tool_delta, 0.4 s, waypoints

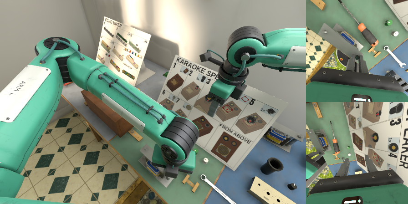R 207 368 316, 1 100 0, 69 0 73, 50. L 55 500 163, -1 100 0, 98 0 -21, 12. Base. Camera 592, 0 73 68, 100 0 0

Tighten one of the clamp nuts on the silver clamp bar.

R500500500 L501500501500500605496 B500500500
